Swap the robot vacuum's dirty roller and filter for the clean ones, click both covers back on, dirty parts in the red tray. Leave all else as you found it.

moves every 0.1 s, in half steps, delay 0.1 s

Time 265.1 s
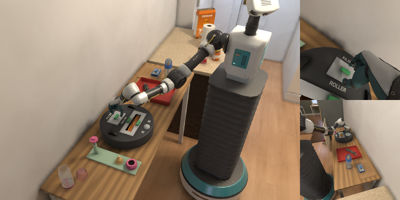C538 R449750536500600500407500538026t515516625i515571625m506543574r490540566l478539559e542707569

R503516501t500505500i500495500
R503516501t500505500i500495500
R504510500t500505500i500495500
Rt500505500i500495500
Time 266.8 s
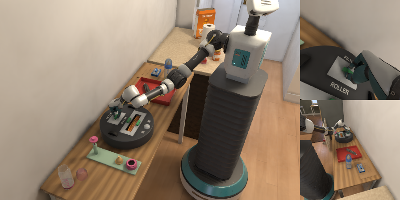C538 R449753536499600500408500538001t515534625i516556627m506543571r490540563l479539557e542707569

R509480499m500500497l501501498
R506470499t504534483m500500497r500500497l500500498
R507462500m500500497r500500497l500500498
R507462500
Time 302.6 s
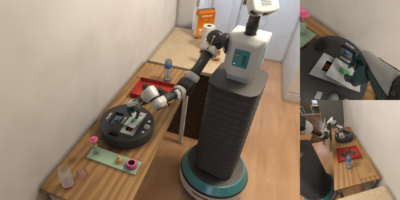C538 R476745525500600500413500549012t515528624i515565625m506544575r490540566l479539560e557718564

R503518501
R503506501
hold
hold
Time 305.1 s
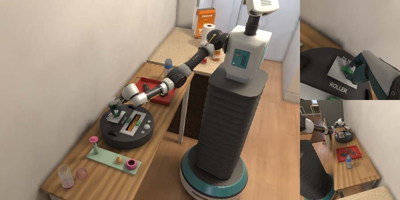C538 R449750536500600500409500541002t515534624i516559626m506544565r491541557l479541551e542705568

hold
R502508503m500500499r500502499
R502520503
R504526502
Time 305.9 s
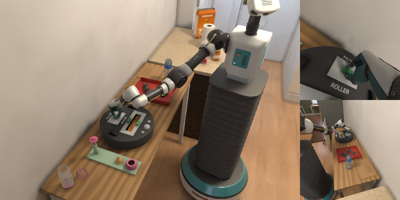C538 R449753536498600499409499541003t515533624i516558625m506545563r490543556l478542551e542704567

R505532501502500496500
hold
hold
R505520501
R505510501
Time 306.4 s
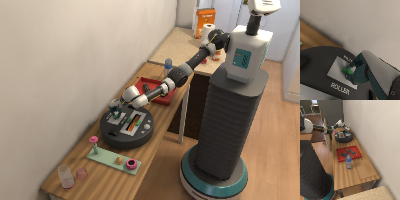C538 R449754536499600499409499541003t515533624i516557625m506545563r490543556l478542551e542704567

R505500501
R505492501
R505490501
hold
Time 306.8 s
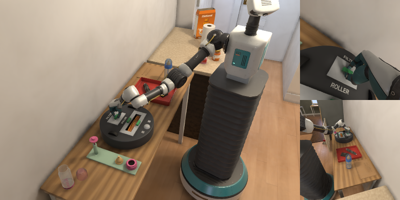C538 R449753536500600500409500541003t515533624i517557625m506545563r490543556l478542551e542705567

hold
hold
Rt500505499i500495499
R503494501t500499500i500499500
R503492501t500498500i500502500
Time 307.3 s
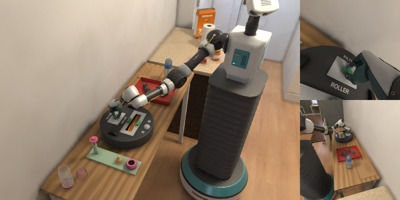C538 R449753536500600500409500541004t515533624i516558626m506545563r490543556l478542551e542705567

R504488502t500496500i500504500
R505472501t500490499i499512499m500500502r500499502l500499501
R507456500t500479500i499523500m500497504r500497503l501497503
R513446502503500505500t500481500i499522500m500500505r500499505l501498505
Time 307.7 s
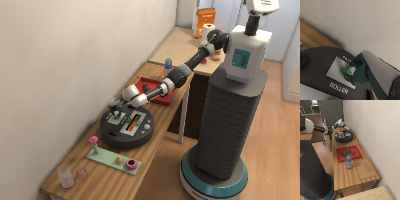C538 R449750537500600500409500541015t515526624i516566625m506545564r490542557l478541551e542705568

R520446502505498513500m500500506r500499503l500499504
R530454504510498522500m500500506r500501505
R534458503512498528500i500501500m500500506r500499505l500501503
R539462503513498530500m500500504
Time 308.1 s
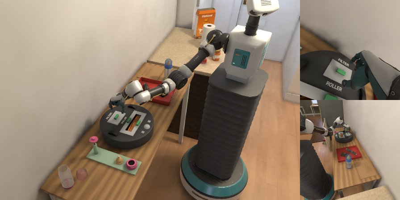C538 R452740537489599505409488540040t515510624i515584626m506544571r490541562l478539556e547713571

R540462502513498530500r500499503l500500502
R540462502513498530500l500500501
R539464503513498530500
R539466503513498530500l501500501
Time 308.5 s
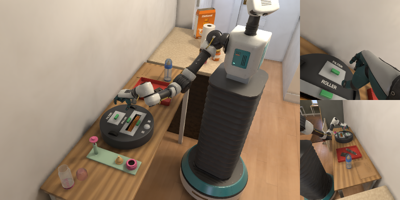C538 R459733538468594513414466537040t515509624i515584626m506544574r490540566l478540558e554722574

R536468502513498527500
R524478502508498518500
R510490501504500507500l500499501
hold
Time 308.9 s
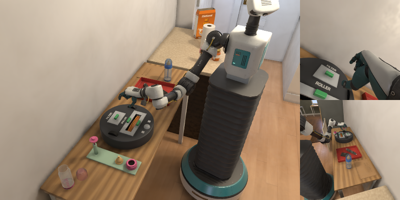C538 R464727538454587519420450533040t515509624i515584626m506544574r490540566l479540559e559726576

hold
R503496501
hold
hold
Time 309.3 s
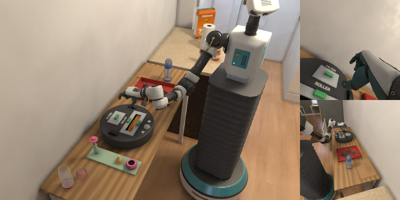C538 R464728538454587519420450533040t515509624i515584626m506544574r490540566l479539560e559726575

hold
hold
hold
hold
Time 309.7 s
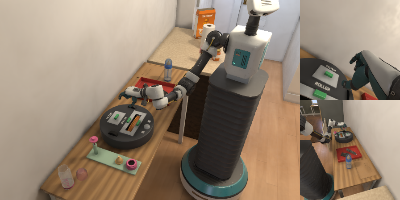C538 R464728538454587519420450533040t515509624i515584626m506544574r490540566l479539560e559726575

hold
hold
hold
hold
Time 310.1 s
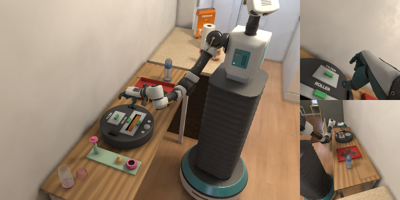C538 R464728538454587519420450533040t515509624i515584626m506544574r490540566l479539560e559726575

done
